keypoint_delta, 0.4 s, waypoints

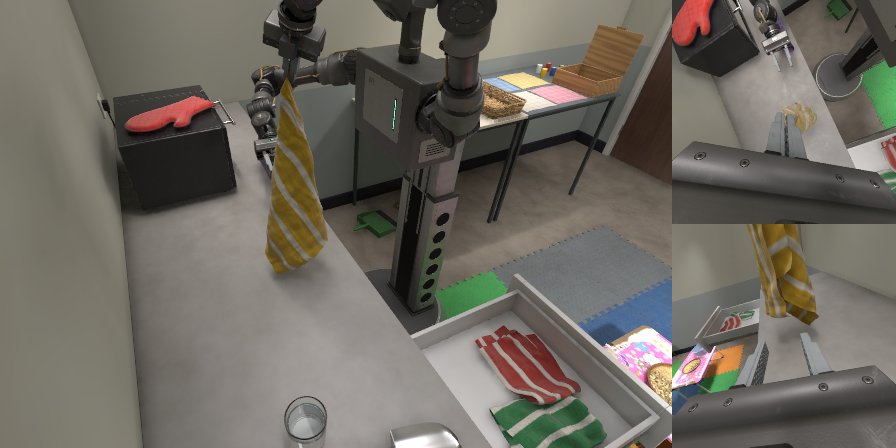R -170 634 1061, 33 26 -91, -94 0 -34, 46. L -98 283 859, -19 90 39, 94 28 -19, 2. Camera 1739, 0 63 78, 100 0 0

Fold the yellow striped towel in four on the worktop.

R485517445529495523538495504 L500500500504501499496499501
